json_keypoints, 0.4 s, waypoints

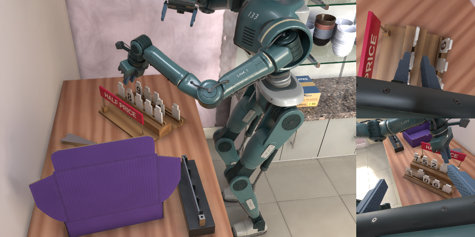R 377 -118 327, 32 85 -43, 95 -29 14, 110. L 595 40 155, 27 -36 -89, -82 -57 -2, 20. Base. Camera 578 1291 925, -11 -78 -61, -99 14 0
{"right": {"points": [338.4, -219.9, 378.2, 315.4, -99.6, 317.9, 438.5, -137.1, 336.3]}, "left": {"points": [562.7, 82.9, 262.6, 578.9, 28.3, 155.1, 611.8, 51.2, 155.9]}, "base": [0.0, 0.0, 0.000]}

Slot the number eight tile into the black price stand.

{"left": {"points": [564.6, 86.8, 218.3, 580.6, 31.6, 111.0, 613.2, 55.1, 111.3]}, "base": [-0.1, 0.0, 0.000]}
